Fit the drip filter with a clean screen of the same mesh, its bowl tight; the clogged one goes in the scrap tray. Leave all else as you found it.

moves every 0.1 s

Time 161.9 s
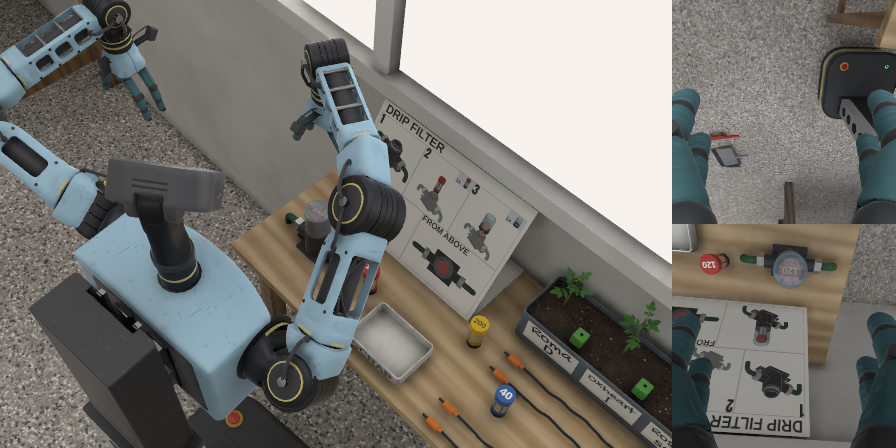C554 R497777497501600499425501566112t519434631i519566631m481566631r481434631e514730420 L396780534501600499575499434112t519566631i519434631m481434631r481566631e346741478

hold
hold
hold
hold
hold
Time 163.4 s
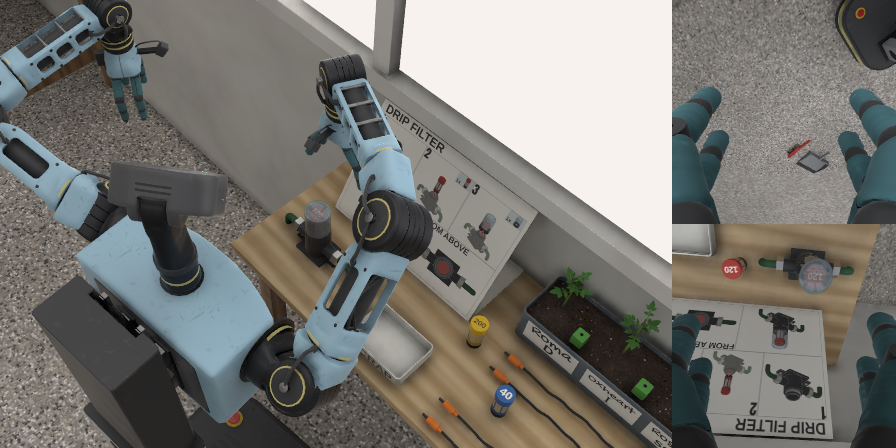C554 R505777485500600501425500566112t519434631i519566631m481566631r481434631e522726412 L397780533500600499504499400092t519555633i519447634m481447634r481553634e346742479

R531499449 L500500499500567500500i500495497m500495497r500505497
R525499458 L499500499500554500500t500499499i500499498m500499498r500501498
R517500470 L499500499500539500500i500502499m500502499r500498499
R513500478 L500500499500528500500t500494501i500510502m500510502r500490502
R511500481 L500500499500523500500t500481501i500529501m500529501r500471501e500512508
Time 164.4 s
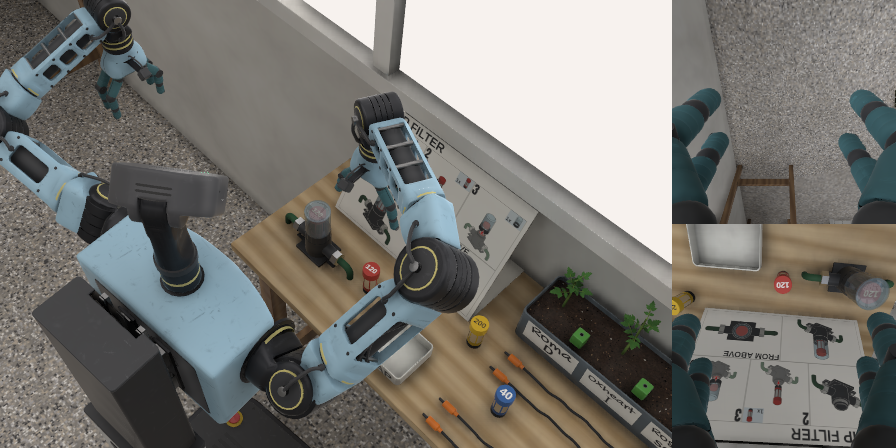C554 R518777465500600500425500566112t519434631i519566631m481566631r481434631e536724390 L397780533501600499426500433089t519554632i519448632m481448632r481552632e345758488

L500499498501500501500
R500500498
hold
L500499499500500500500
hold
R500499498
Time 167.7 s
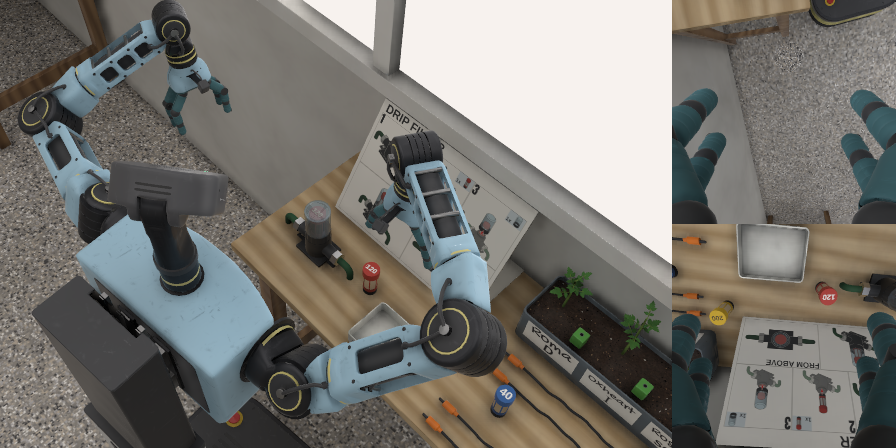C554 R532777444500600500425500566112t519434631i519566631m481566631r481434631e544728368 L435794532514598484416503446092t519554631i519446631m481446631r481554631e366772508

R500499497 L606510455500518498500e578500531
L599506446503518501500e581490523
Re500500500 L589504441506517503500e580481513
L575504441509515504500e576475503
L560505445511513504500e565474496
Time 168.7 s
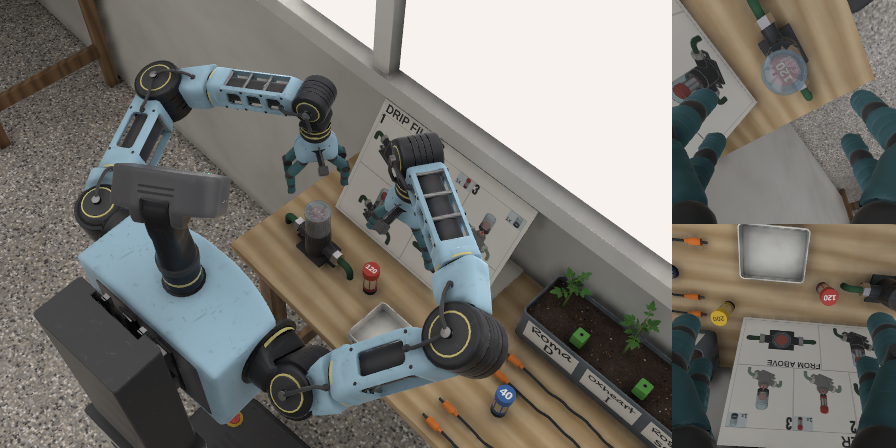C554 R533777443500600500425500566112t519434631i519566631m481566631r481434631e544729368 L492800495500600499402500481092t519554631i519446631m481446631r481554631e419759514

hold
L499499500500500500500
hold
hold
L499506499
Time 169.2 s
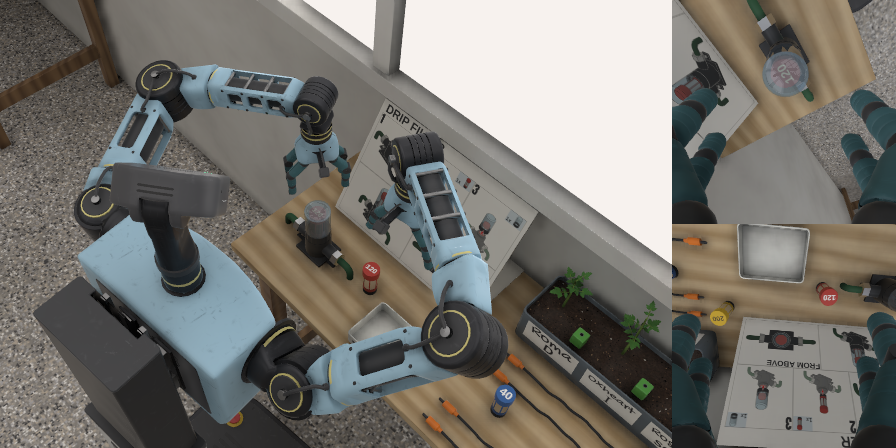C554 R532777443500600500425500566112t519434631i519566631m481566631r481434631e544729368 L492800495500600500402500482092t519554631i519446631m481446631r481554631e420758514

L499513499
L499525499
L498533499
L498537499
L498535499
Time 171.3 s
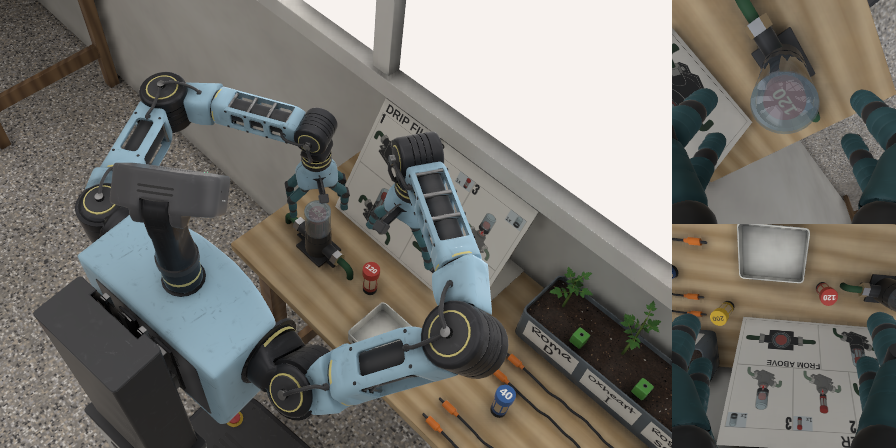C554 R532777443500600500425500566112t519434631i519566631m481566631r481434631e544729368 L492819494500600500402500482092t519554631i519446631m481446631r481554631e418767516

L499512496500519500500
L499518496500521500500t500489500i500512500m500512500r500488500
L499520497500516500500t500489500i500511500m500511500r500489500
L500519498500509499500t500488500i500512500m500512500r500488500
L499516498t500488500i500512500m500512500r500488500
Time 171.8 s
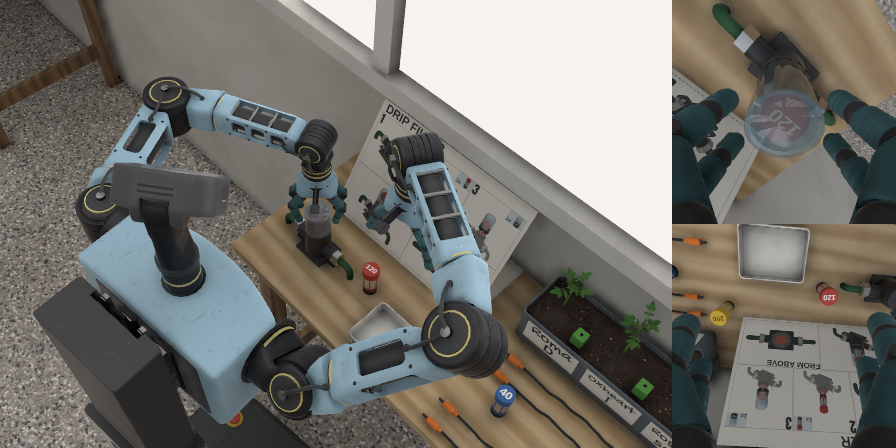C554 R532777443500600500425500566112t519434631i519566631m481566631r481434631e544729368 L492826493500600500400500505061t519538631i519461631m481461631r481539631e419771515

L499510499t500490500i500512500m500512500r500488500
L499505499t500492498i500512498m500512498r500488498
L499502499500498500500t500482495i500526492m500526492r500474492
L499501500500495500500t500473489i500538482m500539482r500461482
L500500500500483500500t500476491i500535484m500536484r500464484
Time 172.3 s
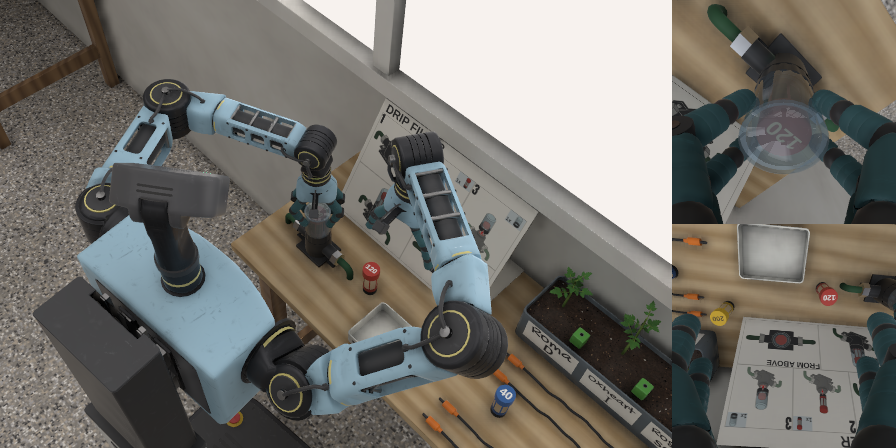C554 R532777443500600500425500566112t519434631i519566631m481566631r481434631e544729368 L492830493500600500400500505037t519526630i519473631m481472631r481527631e419772516

L500500499500469500500t500479493i500531487m500533487r500468487
L500500499500452500500t499481494i500529489m500530489r500471489
L500500499500439500500t499482495i500527490m500528490r500472490e501497500
L499499500500431500500t499483495i500526490r500473490
L499499500500428500500i500526491m500527491r500474491
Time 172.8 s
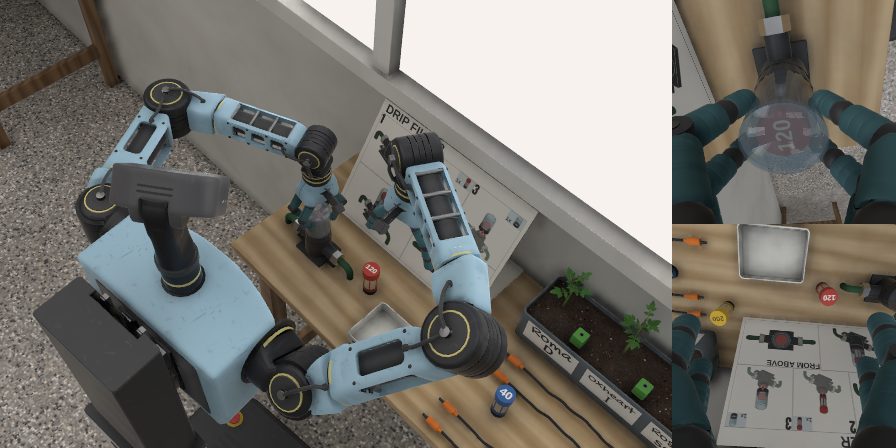C554 R532777443500600500425500566112t519434631i519566631m481566631r481434631e544729368 L492829493500600500423500437037t519526630i519473630m481472631r481527631e419771515

L499499500500427500500t500484495i500525491m500526491
L499499499500428500500
L499499499500428500500r500475491
L499499499500428500500
L499499499500428499500
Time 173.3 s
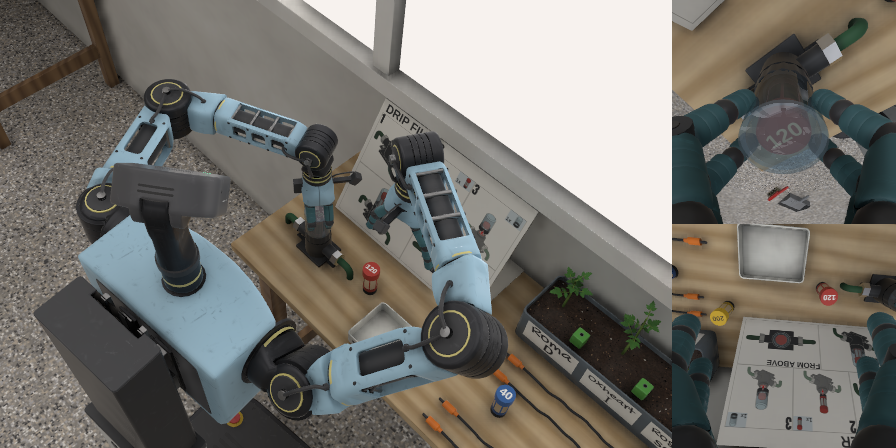C554 R533777443500600500425500566112t519434631i519566631m481566631r481434631e544729368 L492829493500600500513500401037t519526630i519473630m481472631r481527631e419772515

L499499499500428499500
L499499499500428500500
L499499499500428500500e501497500
L499499499500428500500
L499498498500428500500
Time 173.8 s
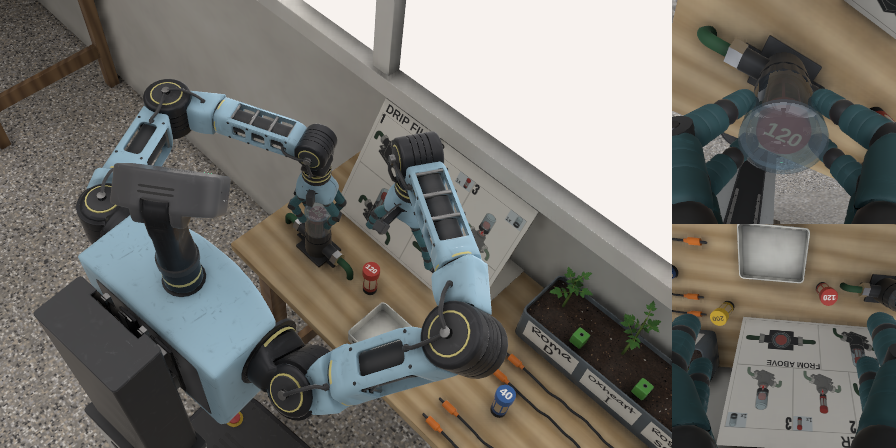C554 R532777443500600500425500566112t519434631i519566631m481566631r481434631e544729368 L492829493500600500595500469037t519526630i519473630m481472631r481527631e419772516

L499498498500428500500
L499498498500428500500
L499498498500428500500
L500498498500428500500
L500498499500428500500
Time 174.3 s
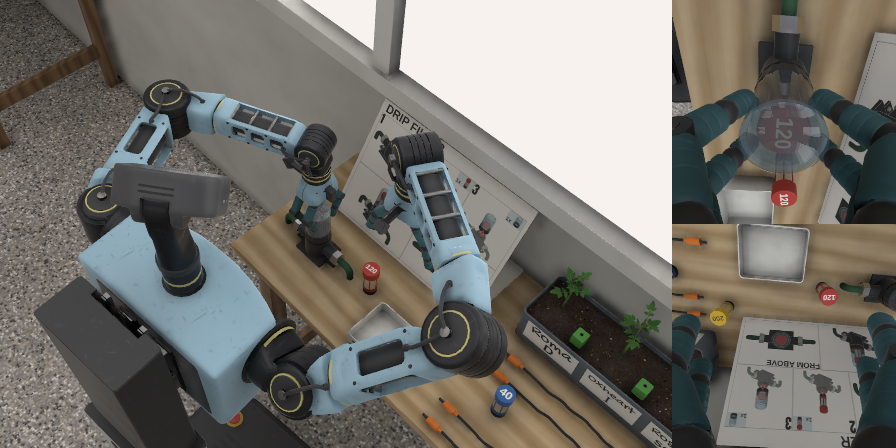C554 R532777444500600500425500566112t519434631i519566631m481566631r481434631e543729368 L492829493500600500560500580037t519526630i519473630m481472631r481528631e418772516

L500498499500428500500
L500498499500428500500
L500498499500428500500
L500498499500428500500
L500498499500433500500
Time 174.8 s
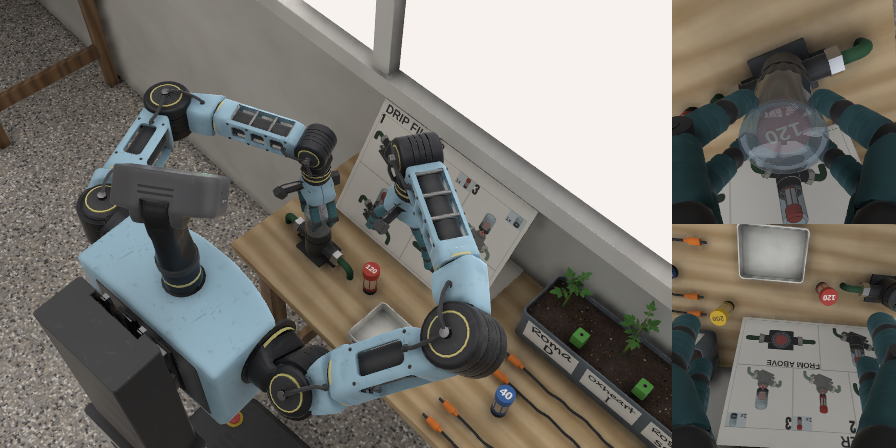C554 R532777443500600500425500566112t519434631i519566631m481566631r481434631e543729368 L492829493500600500454500589037t519526630i519473630m481472631r481528631e418773515

L500498499500453500500t499485496i501524492m501526491r501475492e500498500
hold
hold
hold
hold
L500498499500501500500t499488497i501518494m501519494r501481494
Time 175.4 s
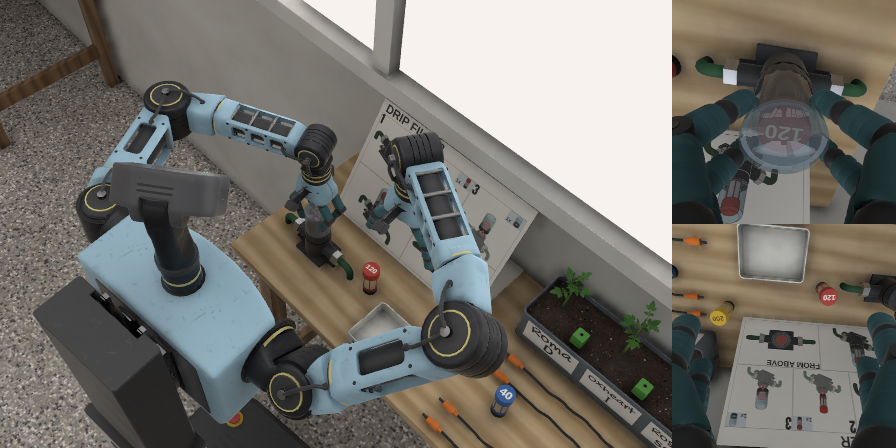C554 R532777443500600500425500566112t519434631i519566631m481566631r481434631e544729368 L492829493500600500422500563037t519527630i519473630m481472631r481528631e419773515

L500498499500505500500t500496500i500506499m500507499r500493499
L500498499500517500500t500501500i500499500m500499500r500501500
L500498499500531500500t500503500i500497500m500497500r500503500
L499499499500548500500t500504500i500495500m500495500r500504500
L499499500500561500500t500506500i500494500m500494500r500505500
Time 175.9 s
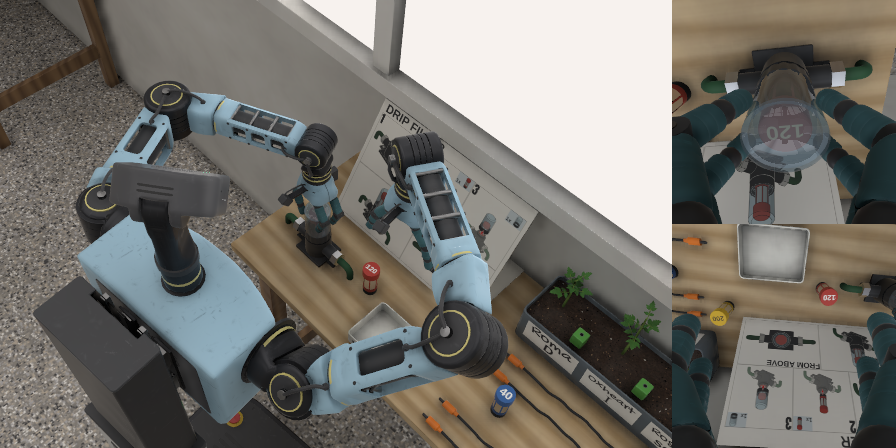C554 R532777443500600500425500566112t519434631i519566631m481566631r481434631e544729368 L492828493500600500448500585044t519530631i519470631m481469631r481532631e419773515

L499500500500569500500t499506500m500496500
L499500500500571500500t499503500r500502500
L499500499500572500500
L499500499500572500500
L499500499500572499500
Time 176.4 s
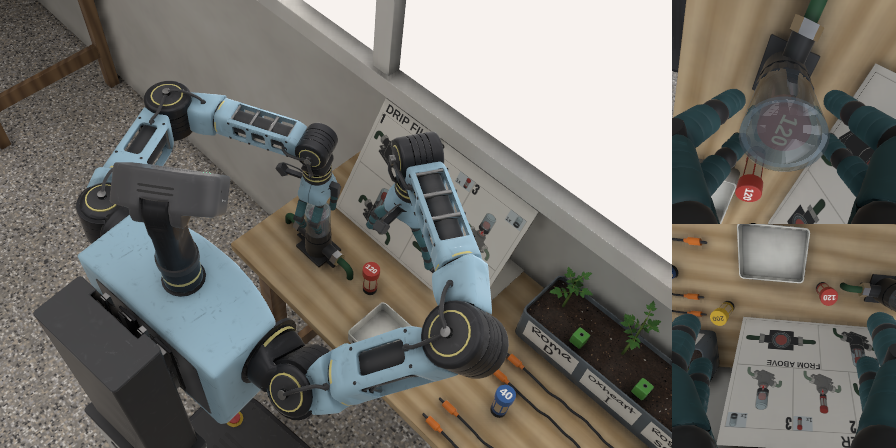C554 R532777443500600500425500566112t519434631i519566631m481566631r481434631e544729368 L492829493499600500552501585053t518535631i519465631m481466631r481535631e419773515

L499500499500572499500e501495500
L499500499501572499500
L499499500501572500500
L499499499500571500500
L499500500500571500500
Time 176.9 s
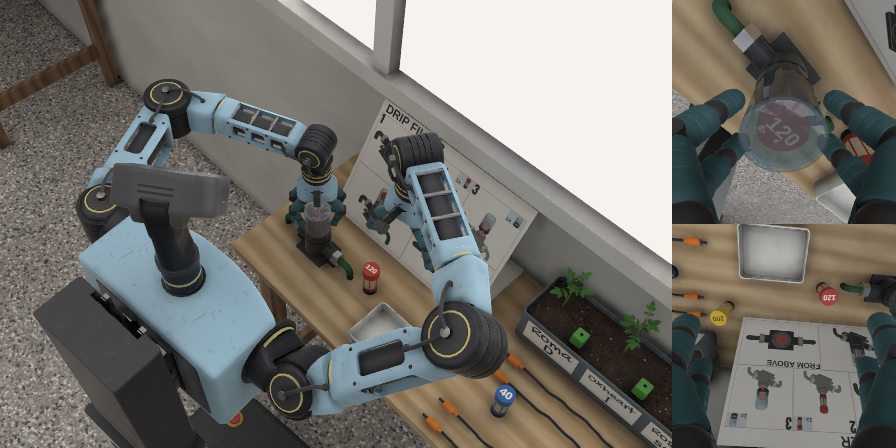C554 R532777443500600500425500566112t519434631i519566631m481566631r481434631e544729368 L492829493500600500600500490053t518535631i519465631m481466631r481535631e419772515

L499500499500572500500
L499500500500572500500
L499500499500572500500
L499500499500572500500
L499500499500572500500
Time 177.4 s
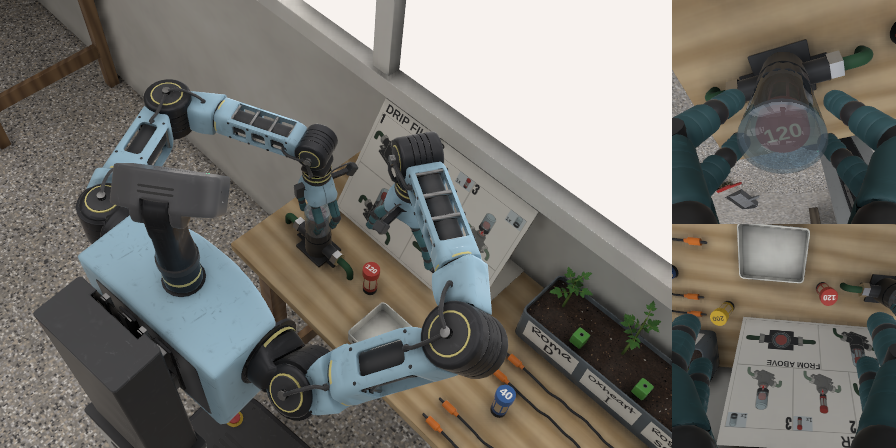C554 R532777443500600500425500566112t519434631i519566631m481566631r481434631e544729368 L492829493500600500545500410053t518535631i519465631m481466631r481535631e419772515

L499499500500572500500
L499500500500572500500
L499500500500572500500
L499500500500571500500e501496500
L499499500500571500500
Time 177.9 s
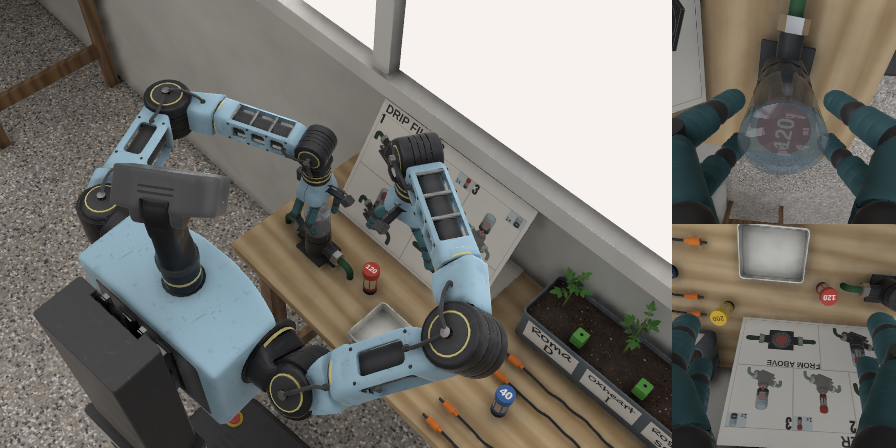C554 R532777443500600500425500566112t519434631i519566631m481566631r481434631e544729368 L492829493500600500430500428053t518535631i519465631m481466631r481535631e419772515

L499499499500572500500
L499500499500568500500
L499500499500547500500
L499500500500523500500
hold
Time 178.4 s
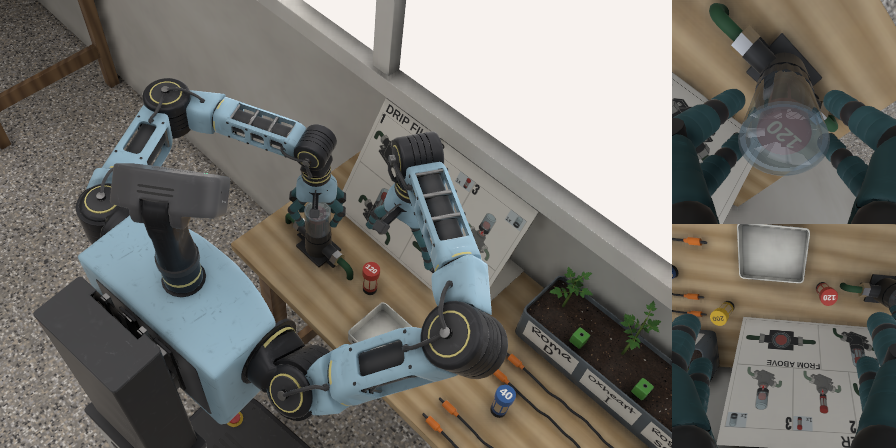C554 R532777443500600500425500566112t519434631i519566631m481566631r481434631e544729368 L492829493500600500400500506053t518535631i519465631m481466631r481535631e418771516

hold
hold
L500499499500498500500t500495500i500505500m500505500r500495500
L500499499500495500500
L499499499500483500500t500495500m500505500r500495500
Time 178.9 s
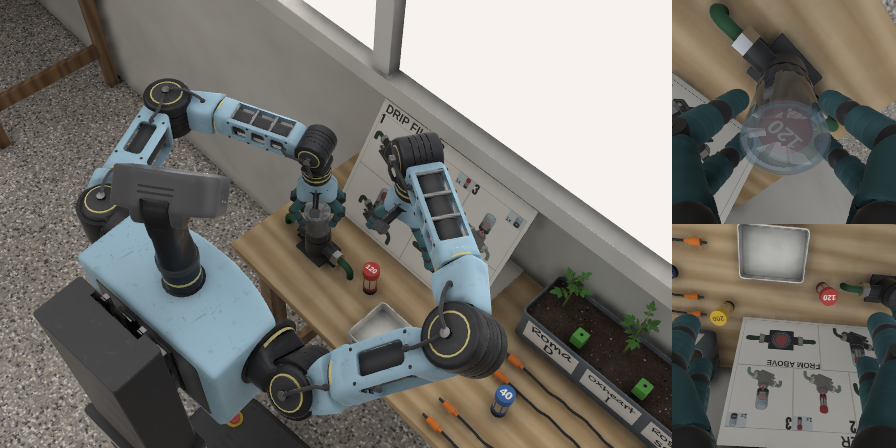C554 R532777443500600500425500566112t519434631i519566631m481566631r481434631e544729368 L492829493500600500400500504047t518532631i519468631m481468631r481532631e419771516

L499499500500470500500t500495500i500505500m500505500r500495500
L499499499500452500500t500499500i500505500r500501500
L499499499500439500500t500490498i500516496m500517496r500483496
L499499499500431500500t500479493i500532488m500533488r500467488
L499499499500429500500t500473490i500539482m500540481r500459481
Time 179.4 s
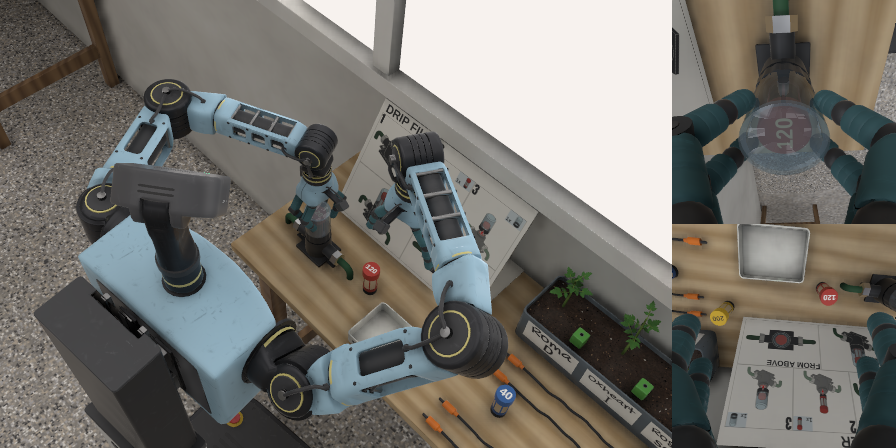C554 R533777443500600500425500566112t519434631i519566631m481566631r481434631e544729368 L492829493500600500431500428038t519527630i519473630m481472631r481528631e419772515

L499498499500428500500t500477492i500535485m500536484r500464484e500499500
L499498499500428499500t500480494i500531488m500532487r500468487
L499498499500428499500t500482495i500529489m500530489r500471489
R499500499 L499498499500428500500t499484495i500527490m500528490r500473490
L499498499500428500500t499485496i500525491m500526491r500474491
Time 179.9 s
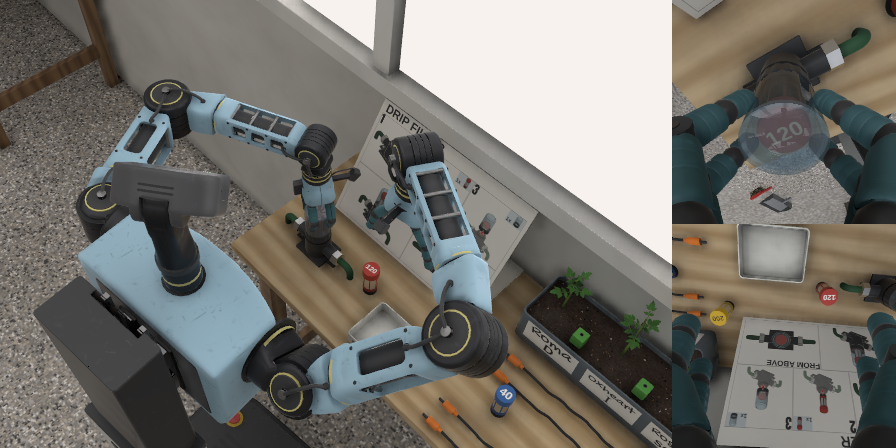C554 R532777444500600500425500566112t519434631i519566631m481566631r481434631e544728368 L492829493500600500524500403038t519527630i519473630m481473631r481528631e419772515

L499498499500428500500i500524492m500525491r500475492e501497500
L499498499500428499500t499486496r500476492
L499498499500428499500m500524492
L499498499500429500500i500523492
L499498499500429500500
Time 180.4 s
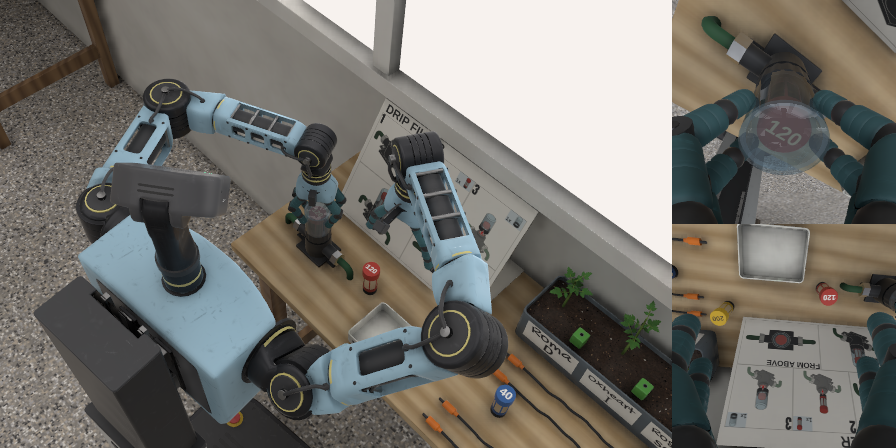C554 R532777444500600500425500566112t519434631i519566631m481566631r481434631e544729368 L492829493500600500600500491038t519527630i519473630m481472631r481528631e418772516

L500497498500428500500
L500497499500428500500
L500497499500428500500t500485496i500524492m500525491
L500497499500428500500
L500497499501428500500
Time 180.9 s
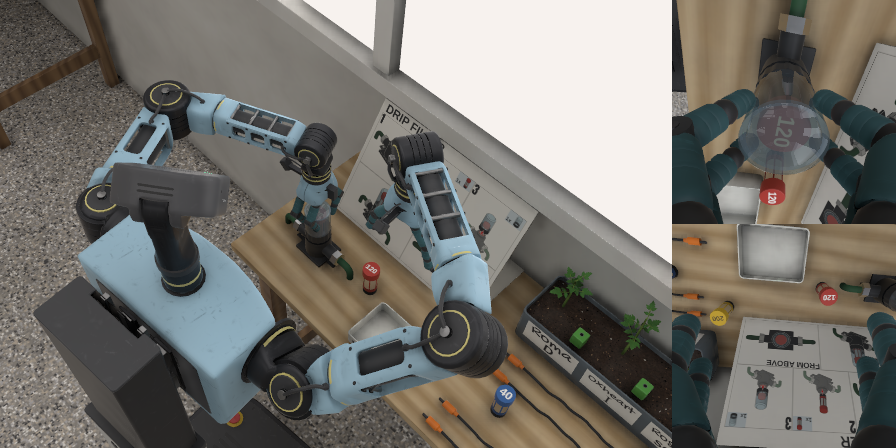C554 R532777444500600500425500566112t519434631i519566631m481566631r481434631e544729368 L492829493500600499551500586038t519527630i519473630m481472631r481528631e419773516

L500497499501428500500e501496500
L500497499500428500500
L500497499500428500500
L500497499500428500500
L500497499500432500500
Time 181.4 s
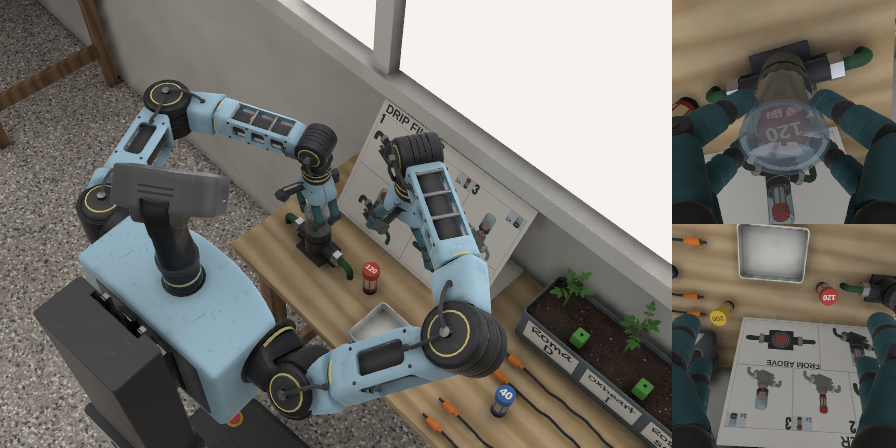C554 R532777444500600500425500566112t519434631i519566631m481566631r481434631e544729368 L492829493500600500445500584038t519527630i519473630m481473631r481528631e419772515

L499497499500453500500
L499497499500477500500
L499497499500493500500
hold
hold
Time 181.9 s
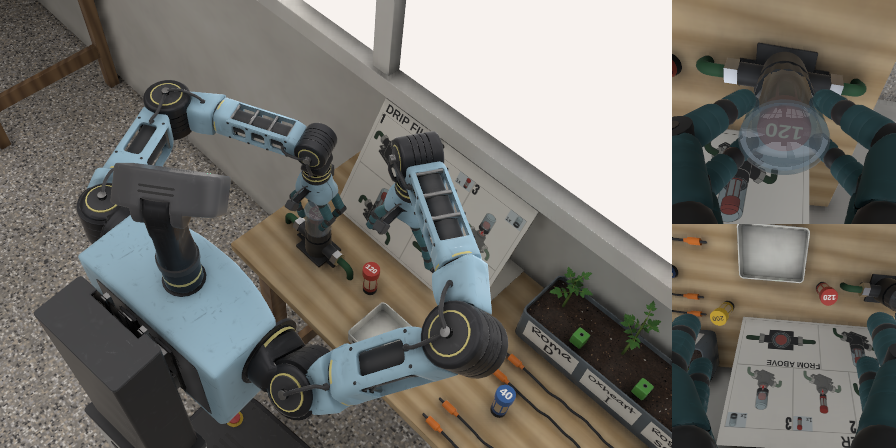C554 R533777444500600500425500566112t519434631i519566631m481566631r481434631e544729368 L492828493500600500422500563038t519527630i519473630m481473631r481528631e418773516

L500497499500502500500t499489498i501518495m501519495r501481495
L500497499500505500500t500496500i500506499m500507499r500494499
L499497499500517500500t500501500i500499500m500499500r500501500
L499498499500531500500t500503500i500497500m500497500r500503500
L499498499500548500500t500504500i500495500m500495500r500504500
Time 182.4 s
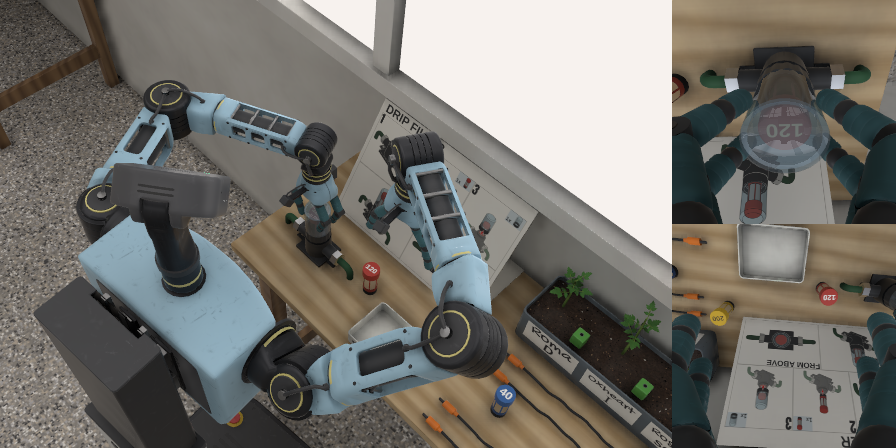C554 R533777443500600500425500566112t519434631i519566631m481566631r481434631e544729368 L492828493500600500441500581044t519530631i519470631m481470631r481531631e419772515

L499499499500561500500
L499500500500568500500
L499500500501571500500m500498500
L499500500501572500500t500501500i500499500r500501500
L499500499500572500500t499502500i500499500e501495500
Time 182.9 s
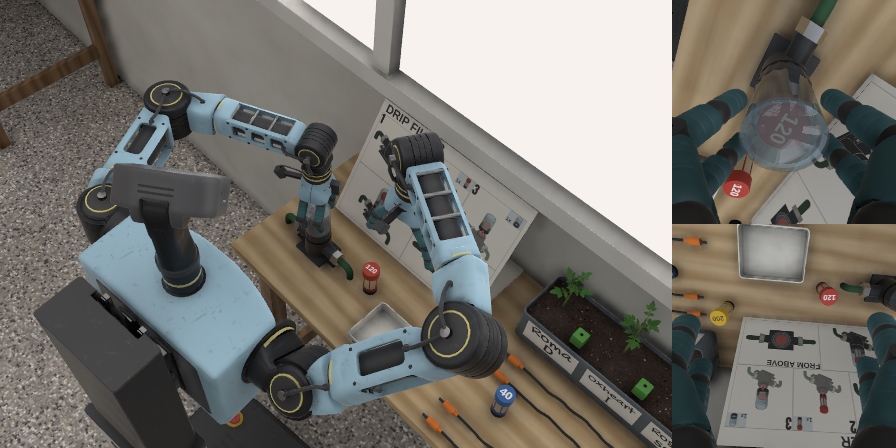C554 R533777443500600500425500566112t519434631i519566631m481566631r481434631e544729368 L492828493500600500532500595050t519533631i519467631m481467631r481533631e419773515

L499500499500572500500m500499500r500501500
L499499499500572500500i500499500
L499500499500572500500
L499500500500572500500
L499500500500572500500
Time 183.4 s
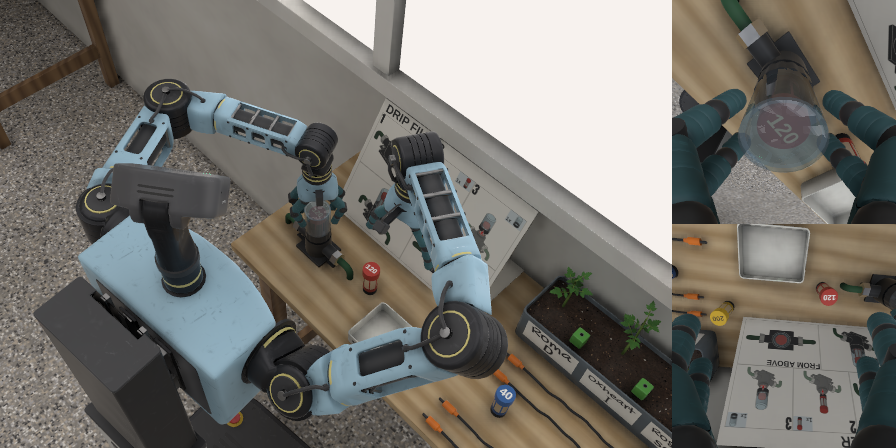C554 R533777443500600500425500566112t519434631i519566631m481566631r481434631e544729368 L492828493499600500600501501052t518534631i519466631m481466631r481534631e419772515

L499499500500571499500
L499499499500571499500
L499500499500572500500
L499500499500572500500
L499500500500572500500
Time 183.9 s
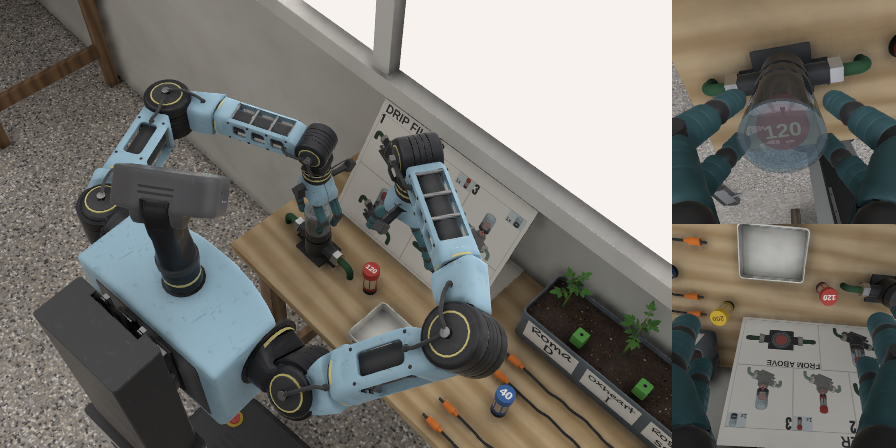C554 R532777443500600500425500566112t519434631i519566631m481566631r481434631e544729368 L492828493500600500554500416052t518534631i519466631m481466631r481534631e419772515

L499500500500572500500e500498500
L499500500500572500500
L499500499500572500500
L499500499500572500500
L499500499500572500500
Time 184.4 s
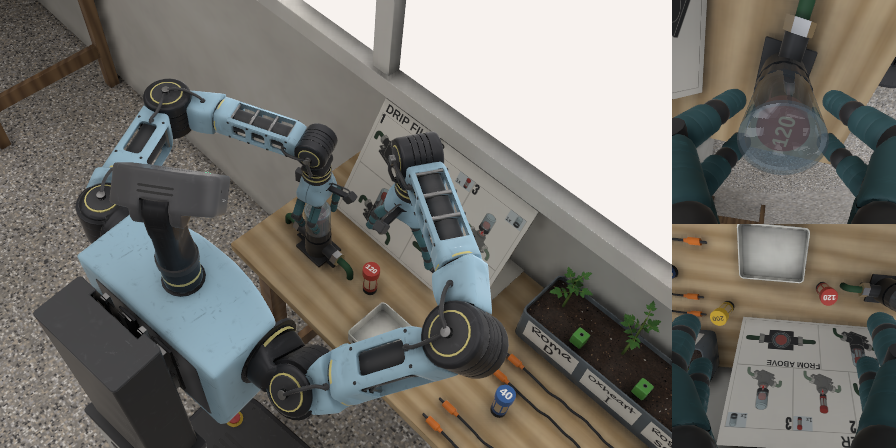C554 R532777443500600500425500566112t519434631i519566631m481566631r481434631e544729368 L492828493500600500448500415052t518534631i519466631m481466631r481534631e419771515

L499499500500571500500
L499499500500571500500
L499500500500568500500
L500500499500547500500
L500500499500523500500
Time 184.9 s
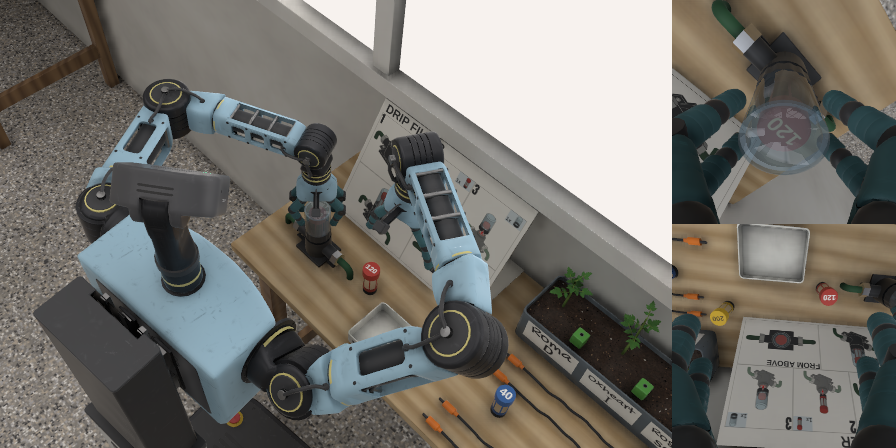C554 R532777443500600500425500566112t519434631i519566631m481566631r481434631e544729368 L492829493500600500400500504052t518534631i519466631m481466631r481534631e418772516

L499499499500507500500
hold
hold
L499500500500498500500t500495500i500505500m500505500r500495500
L500500500500494500500
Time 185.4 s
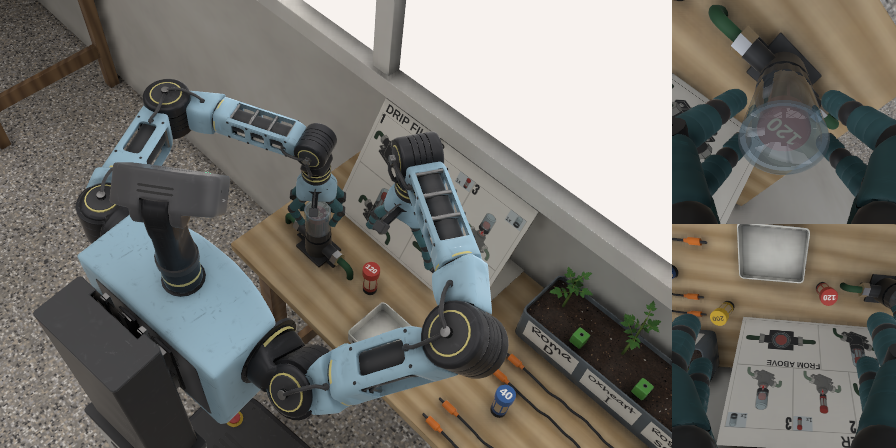C554 R532777443500600500425500566112t519434631i519566631m481566631r481434631e544729368 L492828493500600500400500506048t518532631i519468631m481468631r481532631e418772516

L500500499500483500500t500495500m500505500r500495500
L499499499500470500500t500495500i500505500m500505500r500495500e501497500
L499499499500453500500t500494499i500508498m500509498r500491498
L499499499500439500500t500483496i500526492m500526492r500474492
L500498499500431500500t500474490i500539482m500540482r500461482
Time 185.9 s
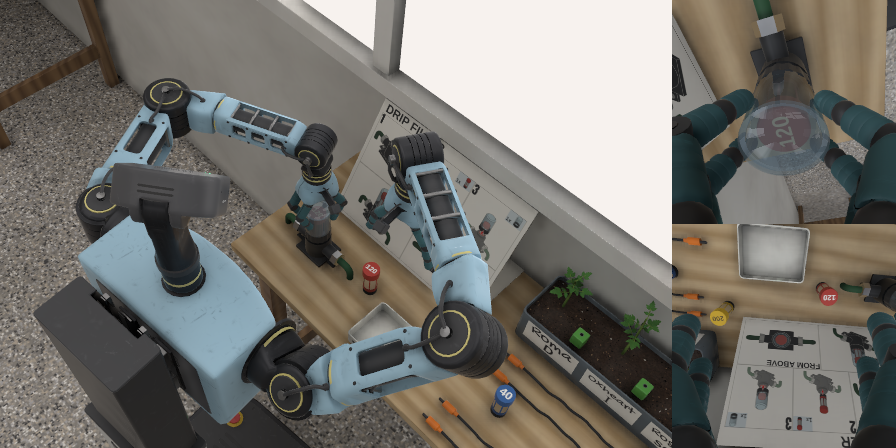C554 R532777443500600500425500566112t519434631i519566631m481566631r481434631e544729368 L492829493500600500411500455040t518528631i519472631m481472631r481529631e419771515

L499498499500429500500t500476491i500537484m500538483r500462483
L499498499500428499500t500479493i500533487m500533486r500467486
L499498499500428499500t500482494i500529489m500530488r500470489
L499498499500428500500t500484495i500527490m500528490r500473490
L499498499500428500500t499485496i500526492m500526491r500475492e501496500
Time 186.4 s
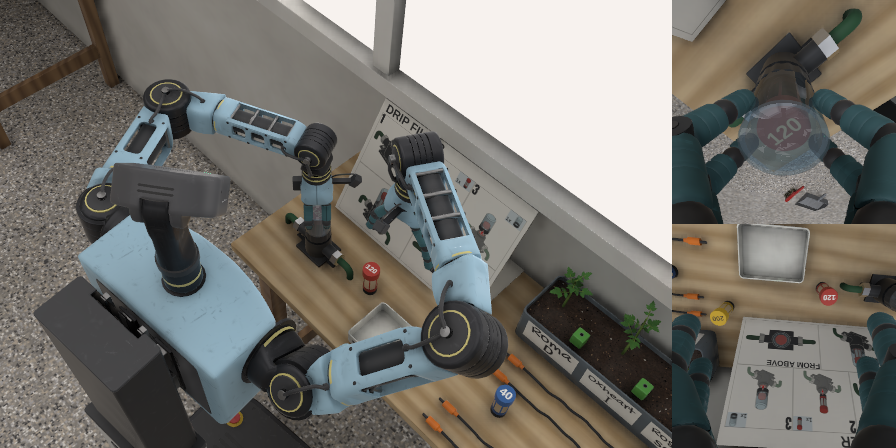C554 R532777444500600500425500566112t519434631i519566631m481566631r481434631e544729368 L492828493500600500513500401038t519527630i519473630m481472631r481528631e419772516

L499497499500428500500t499486496i500524492m500525491r500476492
L499497499500428500500m500524492
L499497499500428500500r500477492
L499497499500428499500
L499497499501428499500
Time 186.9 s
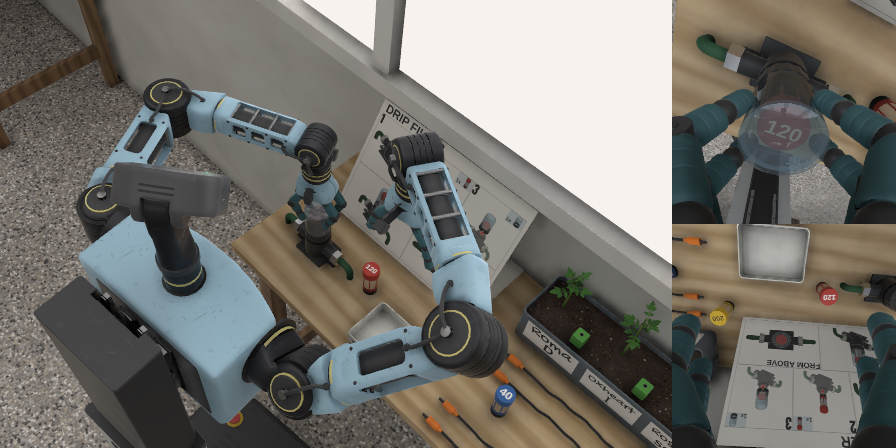C554 R533777444500600500425500566112t519434631i519566631m481566631r481434631e544729368 L492828493500600500595500469039t519527630i519472631m481472631r481528631e419771516

L499497499500428500500
L499497499500428500500
L499497499500428500500
L499497499500428500500
L499497499500428500500
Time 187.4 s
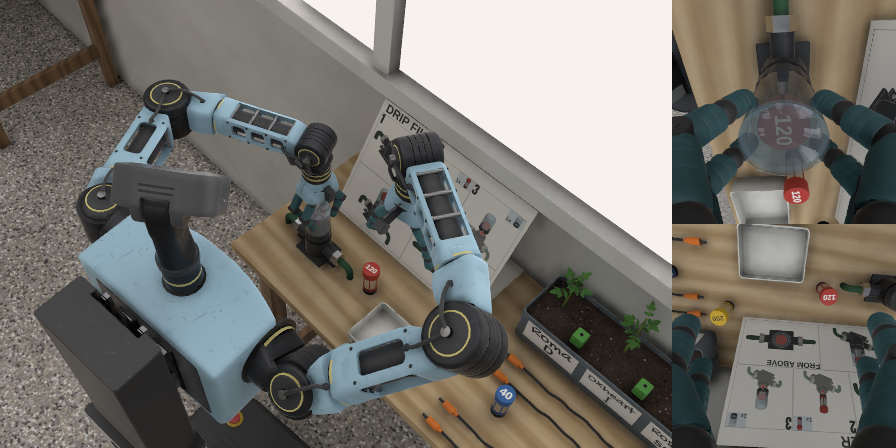C554 R533777444500600500425500566112t519434631i519566631m481566631r481434631e544729368 L492828493500600500569500572039t519527630i519472631m481472631r481528631e418772516

L499497499500428500500e501496500
L500497499500428500500
L500497499500428500500
L500496499500428500500
L499496499500428500500
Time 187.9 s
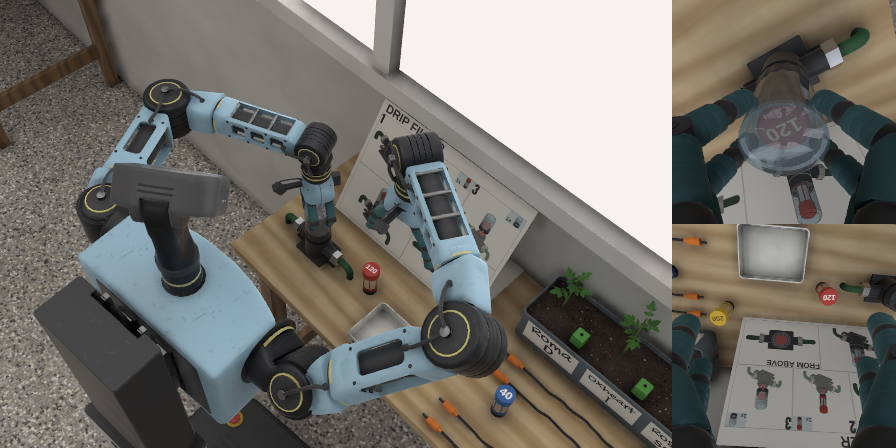C554 R532777444500600500425500566112t519434631i519566631m481566631r481434631e544729368 L492828493500600500465500594039t519527630i519472631m481472631r481528631e418772516

L499496499500432500500
L499497499500453500500
hold
L500497499500493500500
hold
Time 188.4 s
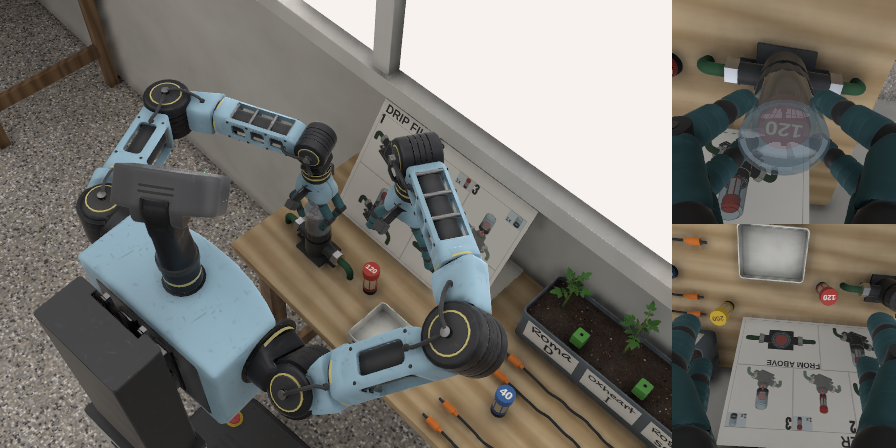C554 R532777444500600500425500566112t519434631i519566631m481566631r481434631e544729368 L492828493500600500422500563039t519527630i519472631m481472631r481528631e418772516

hold
L499497499500502500500t500489498i501519495m501519495r501482495
L499497499500506500500t500496500i500506499m500507499r500494499
L499497499500517500500t500501500i500499500m500499500r500501500
L499497499501531500500t500503500i500497500m500497500r500503500
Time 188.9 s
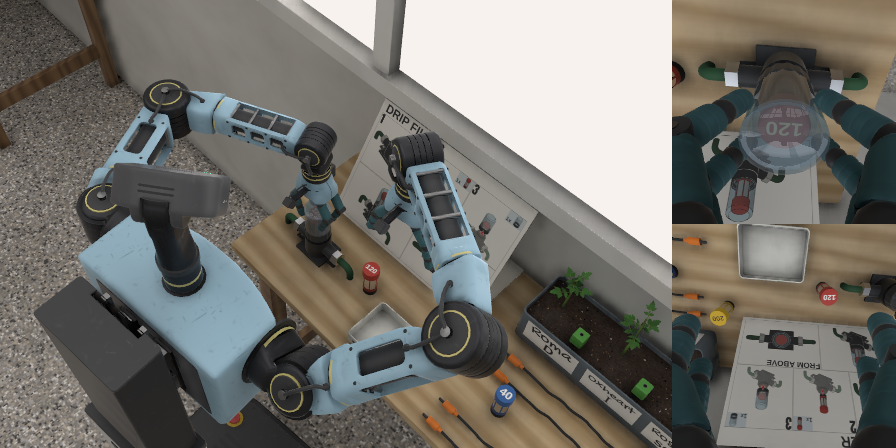C554 R533777444500600500425500566112t519434631i519566631m481566631r481434631e544729368 L492828493500600500431500572042t519529631i519471631m481471631r481530631e418772516

L499498499501548500500t500505500i500495500m500495500r500504500
L499499499500561500500
L499500499500568500500t500502500
L499501500500571500500t500501500m500498500r500502500
L499500500500571500500i500499500
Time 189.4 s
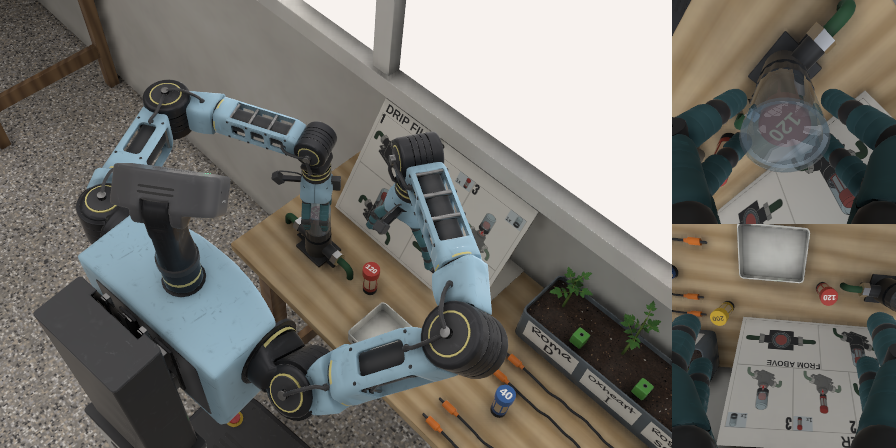C554 R533777443500600500425500566112t519434631i519566631m481566631r481434631e544729368 L492828493500600500521500598050t519533631i519467631m481467631r481533631e418772516

L499500499500571500500t499501500i500499500e501496500
L499500499501572500500m500499500
L499500499501572500500
L499500500501572500500
L499500500500571500500
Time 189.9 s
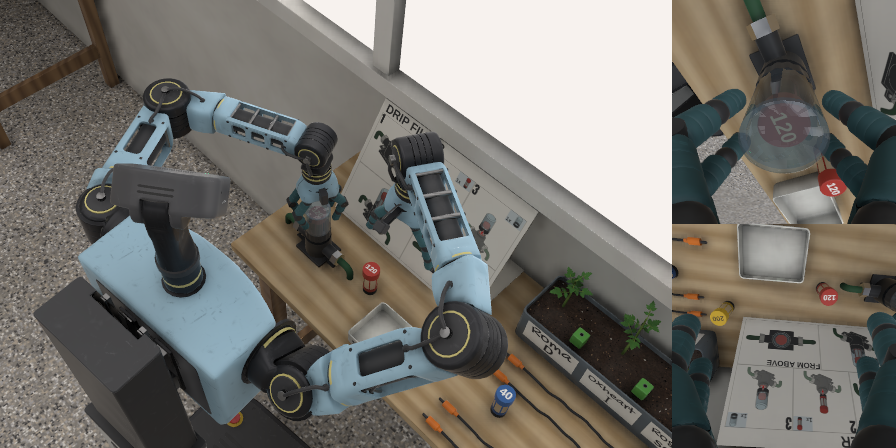C554 R533777443500600500425500566112t519434631i519566631m481566631r481434631e544729368 L492828493500600500594500535052t518534631i519466631m481466631r481534631e419771515

L499500500500571500500
L499500499500568500500
L499500499500547500500
L499500499500523500500
hold
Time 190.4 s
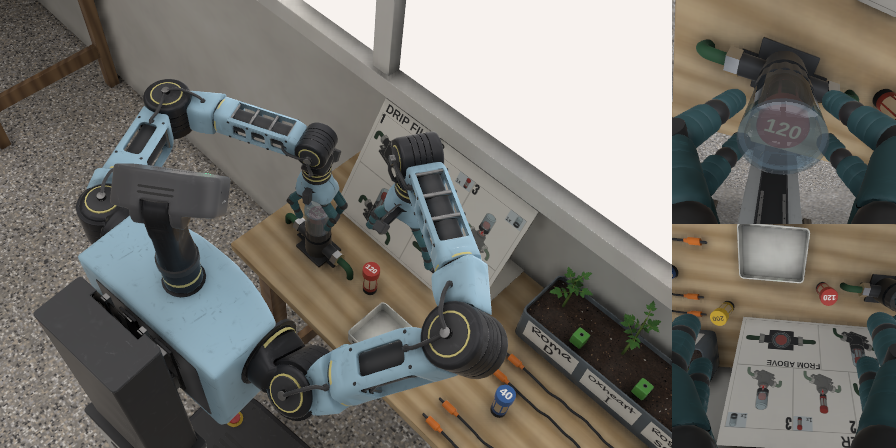C554 R533777443500600500425500566112t519434631i519566631m481566631r481434631e544729368 L492828493500600500588500452052t518534631i519466631m481466631r481534631e419772515

hold
hold
L499499500500498500500t500495500i500505500m500505500r500495500
L499499500500495500500
L499499500500484499500i500505500m500505500r500495500
L499499499500470499500t500495500i500505500m500505500r500495500
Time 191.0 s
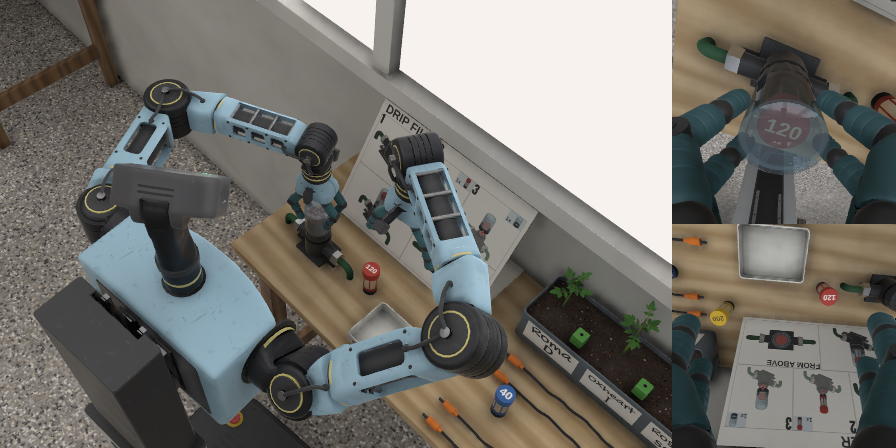C554 R533777443500600500425500566112t519434631i519566631m481566631r481434631e544729368 L492828493500600500591500458044t518530631i519470631m481470631r481530631e419772516

L499499499500452500500i500508499m500508499r500492499
L499499499500439500500t500484495i500525492m500525492r500475492e501497500
L499499499500432500500t500474490i500538483m500538483r500462483
L499498499500429500500t500476492i500536485m500536485r500465485
L499497499500428500500t500480494i500531488m500531488r500469488
